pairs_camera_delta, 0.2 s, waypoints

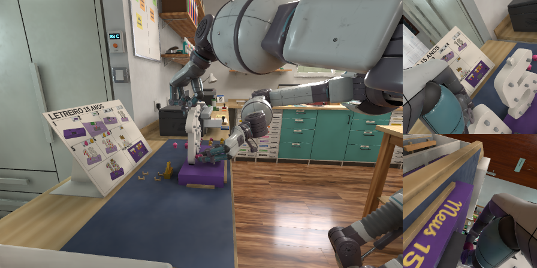R 6 81 703, -93 30 19, -11 26 -96, 5, tips 21 39 153, 24 75 155, 9 55 79. L -54 -75 661, -1 96 27, 85 15 -51, 0, tips 30 -55 100, 26 -60 154, 8 -55 93. Base. Camera 354, 0 -96 -27

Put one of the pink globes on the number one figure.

R: position x=-2 y=+1 z=+0 grip=-5 thumb thumb_x=+1 thumb_y=+12 thumb_z=-3 index index_x=+2 index_y=-12 index_z=-4 middle middle_x=+0 middle_y=+0 middle_z=+0 | L: position x=+0 y=+0 z=+0 thumb thumb_x=+0 thumb_y=+0 thumb_z=+0 index index_x=+0 index_y=+1 index_z=+0 middle middle_x=+0 middle_y=+0 middle_z=+0 | base forward=+0 left=+0 turn_left=+0.0
